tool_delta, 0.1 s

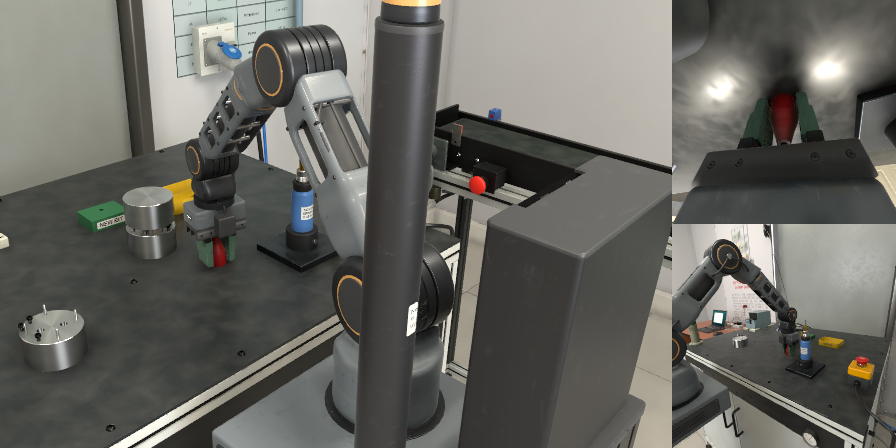R -196 641 1161, -1 100 2, 81 0 58, 31. Base. Camera 660, 1 44 90, 100 -3 0

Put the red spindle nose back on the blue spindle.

R500500488500500495470 B500500500
